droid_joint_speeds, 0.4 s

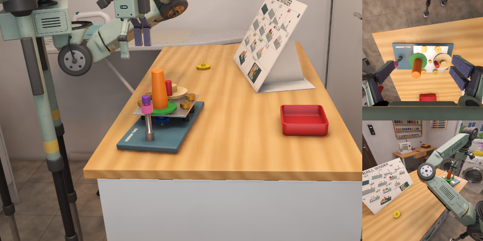R joints 8 114 57 103 56 113 84, 380 -355 209, -1 0 -100, 48 88 0, 120. Torso joints 592. Base. Camera 253 -1434 473, 20 90 -40, 97 -24 -6

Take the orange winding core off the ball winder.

[-0.03, -0.01, 0.04, -0.16, 0.07, 0.05, 0.20, 0.00, 0.002, 0.000, 0.000, 0.000]
